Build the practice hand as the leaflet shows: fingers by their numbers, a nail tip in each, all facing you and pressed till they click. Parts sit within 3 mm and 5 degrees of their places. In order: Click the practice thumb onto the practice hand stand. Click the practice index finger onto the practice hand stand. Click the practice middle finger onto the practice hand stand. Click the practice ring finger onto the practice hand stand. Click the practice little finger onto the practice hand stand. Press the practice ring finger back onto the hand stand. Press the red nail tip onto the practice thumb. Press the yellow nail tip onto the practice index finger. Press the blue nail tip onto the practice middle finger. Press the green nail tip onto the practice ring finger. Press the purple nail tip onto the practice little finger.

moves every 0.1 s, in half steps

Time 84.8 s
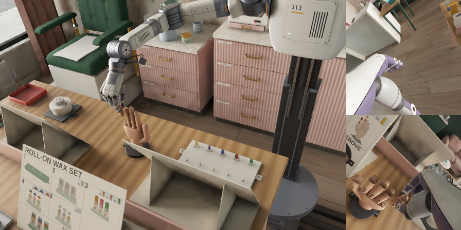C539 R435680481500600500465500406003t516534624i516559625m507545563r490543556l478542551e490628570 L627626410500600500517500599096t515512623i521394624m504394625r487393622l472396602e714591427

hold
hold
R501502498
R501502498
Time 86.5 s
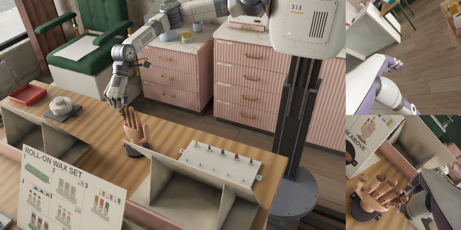C539 R437684480498600495469495405003t516534624i516559625m507545563r490543556l478542551e490628573 L627626411500600500517500599096t515512623i521394624m504394625r487393622l472396602e714591427

R500512500
R500512500
R499512502
R500510500
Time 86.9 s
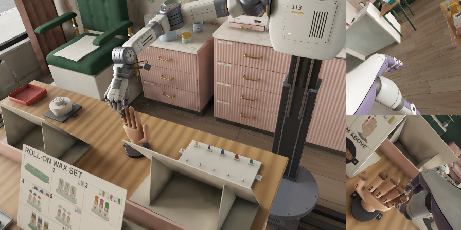C539 R437687480498600495469495405003t516534624i516559625m507545563r490543556l478542551e491629572 L628626411500600500517500599096t515512623i521394624m504394625r487393622l472396602e714591427

R500510500
R500512500
R500514500
R500512500
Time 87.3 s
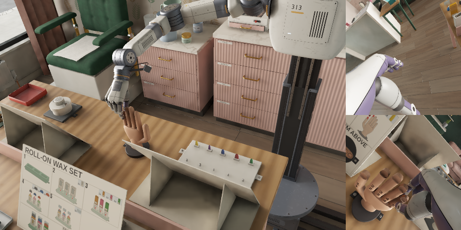C539 R437689480498600495469495405003t516534624i516559625m507545563r490543556l478542551e491630572 L628626411500600500517500599096t515512623i521394624m504394625r487393622l472396602e714591427

R500500500
hold
hold
hold
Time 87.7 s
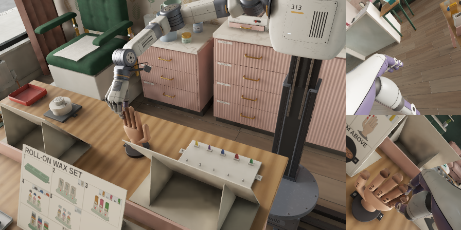C539 R437689480498600495469495405003t516533624i516559625m507545563r490543556l478542551e491630572 L627626411500600500517500599096t515512623i521394624m504394625r487393622l472396602e714591427

hold
hold
R498502499
R498504499
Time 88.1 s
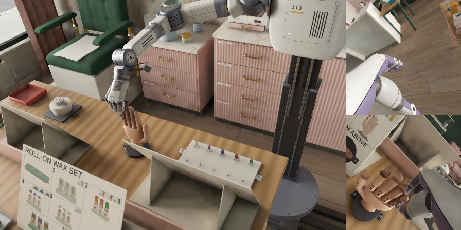C539 R437689480498600495469495405003t516533624i516558625m507545563r490543556l478542551e491630572 L628626411500600500517500599096t515512623i521394624m504394625r487393622l472396602e714591427

R500510500
R500518500
R500526500
R500530500
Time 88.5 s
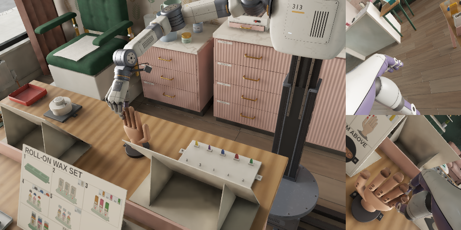C539 R437689480497600494469494405003t516534624i516559625m507545563r490543556l478542551e491631572 L628626411500600500517500599096t515512623i521394624m504394625r487393622l472396602e714591427

R498530499503500499500
hold
R498528499
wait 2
R498518499
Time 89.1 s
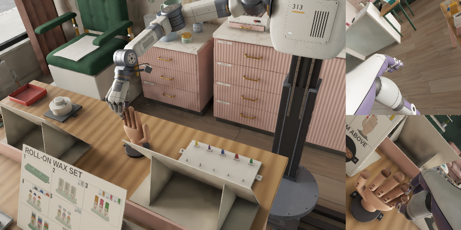C539 R437689480497600495469494405003t516534624i516559625m507545563r490543556l478542551e491631572 L628626411500600500517500599096t515512623i521394624m504394625r487393622l472396602e714591427

R498508499
R498502499
R498496499t501514495i503486495
R498496499t500505499i501495499
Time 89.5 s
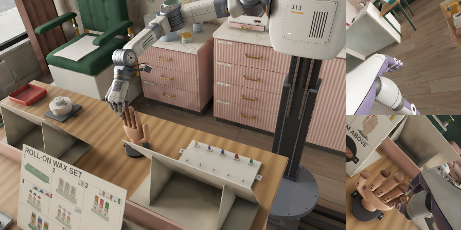C539 R437689480498600496469495405003t516534624i516559625m507545563r490543556l478542551e491630572 L627626411500600500517500599096t515512623i521394624m504394625r487393622l472396602e714591427

Rt500499500i500501500
Rt500497500i499503500
Rt500496500i499505500
R500498500t499492500i499509500m500499505r500498504l500499501
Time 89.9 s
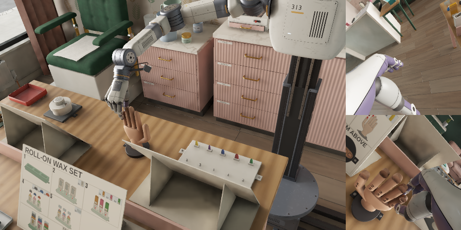C539 R437689480498600496469495405010t516530624i515563626m507545563r490543556l478542551e491630572 L628626411500600500517500599096t515512623i521394624m504394625r487393622l472396602e714591427

Rt499494500m500499504r500499503l501498505
Ri500504500m500499508r500498507l500499504
Ri500501500r500499504l500499503
Rr500500504l500500502
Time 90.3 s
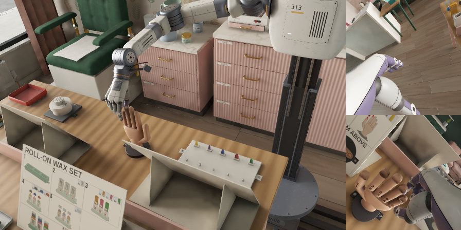C539 R437688480498600496469495405017t515524624i515569626m507543571r490541562l478540556e491630572 L627626411500600500517500599096t515512623i521394624m504394625r487393622l472396602e714591427

R500496500m499500502r500500502
R503468499500502500500m499500502r500500502l500500502
R508440494503506499500i500501500m500500502r500500502
R521444488506516496500m500500502r500500502l500500502
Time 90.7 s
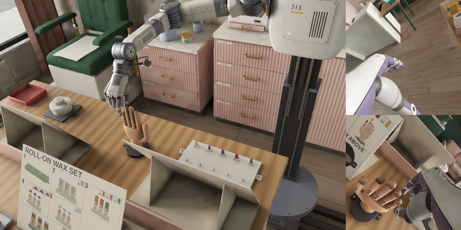C539 R438680480498600497466496406017t515524624i515570626m506543573r490541565l478540558e490628573 L627626411500600500517500599096t515512623i521394624m504394625r487393622l472396602e714591427

R531470483508522494500r500499501
R521508488r500499501l501500501
R506532494503504499500
R500530500l501499501
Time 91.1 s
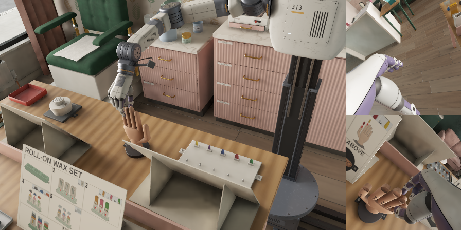C539 R442682478500600500458501409018t515524624i515570626m506543574r490540566l479540559e490628572 L628626410500600500517500599096t515512623i521394624m504394625r487393622l472396602e714591427

hold
hold
hold
hold
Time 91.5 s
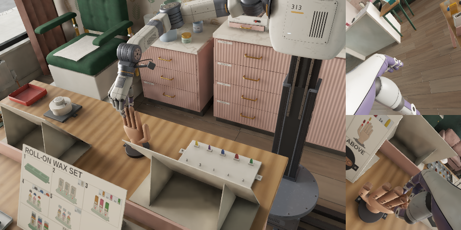C539 R442683478500600500458500409018t515524624i515570626m506543574r490540566l479539560e490628572 L627626411500600500517500599096t515512623i521394624m504394625r487393622l472396602e714591427

hold
R498500499500502500500
R498500499t500505500i500494500
hold
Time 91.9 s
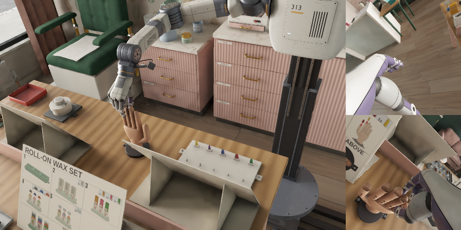C539 R442683478500600500457500410014t515526624i515568626m506543574r490540566l479539560e490628572 L627626411500600500517500599096t515512623i521394624m504394625r487393622l472396602e714591427

Rt500505500i500494500
Rt500504500i500494500
Rt500504500i501494500
Rt500504500i501493500
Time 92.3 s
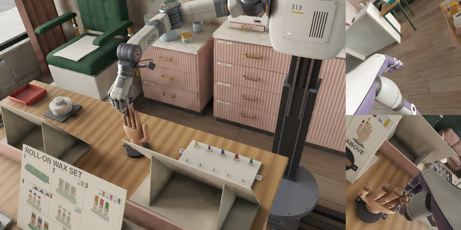C539 R442683478500600500457500410006t515531625i516561626m506543574r490540566l479539560e490628572 L628626411500600500517500599096t515512623i521394624m504394625r487393622l472396602e714591427

Rt500502500
Rt500506498i501492497r500500499l500500499
Rt501513495i502486494m500500497r500500497l500500498
Rt502519493i503481492l501500497
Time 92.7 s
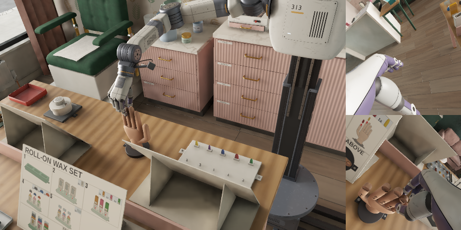C539 R442683478500600500457500410004t515532624i516559625m506543572r490540564l479539558e490628572 L627626411500600500517500599096t515512623i521394624m504394625r487393622l472396602e714591427

Rm500500497r500500497
Rm500500497r500500497l501501497
Rm500500497r500500497
Rm500500497r500500497l500500498
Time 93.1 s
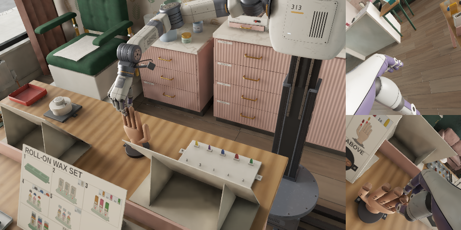C539 R442683478500600500457500410004t515533624i516559625m506543568r490540561l479540555e490628572 L627626411500600500517500599096t515512623i521394624m504394625r487393622l472396602e714591427

Rm500500497r500500497l500500498
hold
Rm500500497r500501497l500501498
hold
Rm500500497l500501498
hold
Rm500501498r499501499l500501499
R502498501
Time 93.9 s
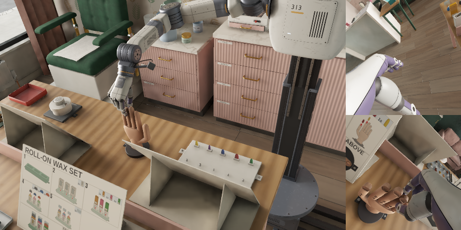C539 R442683478500600500457500410004t515533624i516559625m506544563r490541557l478541551e490628572 L627626411500600500517500599096t515512623i521394624m504394625r487393622l472396602e714591427

hold
Rr500502499l500501500
hold
hold
Rt503525490i505474488
Rt503528488i505471486
Rt504529488
Ri506471486
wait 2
R501486503
R501476503
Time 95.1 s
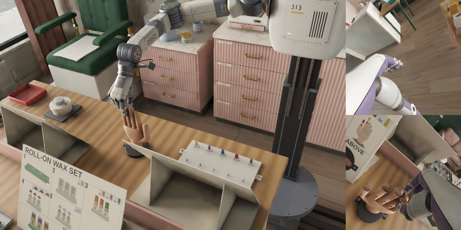C539 R442683478500600501457501410004t515534624i516560626m506545563r490543556l478542551e490628572 L627626410500600500517500599096t515512623i521394624m504394625r487393622l472396602e714591427

R500476500i506469485
hold
hold
hold
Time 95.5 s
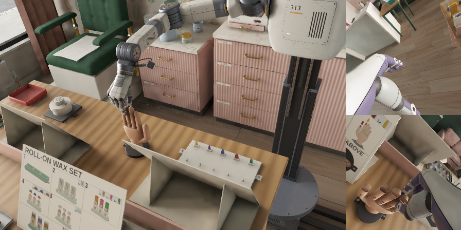C539 R441680478500600500457500410004t516533624i516559626m506545563r490543556l478542551e490627572 L627626410500600500517500599096t515512623i521394624m504394625r487393622l472396602e714591427

R506496502500500500500
hold
R494496500500494500500t502525489i505473487
R491474501500484500500t502523491i504475489
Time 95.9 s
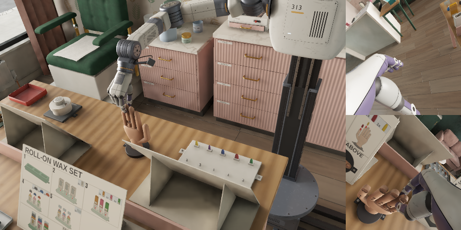C539 R442679478500600500458500409004t516533624i516559626m506545563r490543556l478542551e490627572 L627627410500600500517500599096t515512623i521394624m504394625r487393622l472396602e714591427

R493464502500484500500t502521492i504477490
Rt502520493i504478491
R500496500500498500500t502519493i503479491
hold
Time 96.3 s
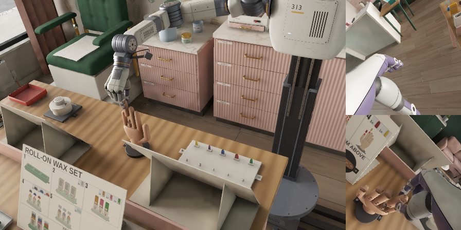C539 R441674478500600499465499406004t515533624i519559626m506545563r490543556l478542551e490626571 L628626411500600500517500599096t515512623i521394624m504394625r487393622l472396602e714591427

Rt502518493i500480491
R500504500500502500500t504517494
R502506501500506500500t506517494i499481492
R504510501501510503500i503482493
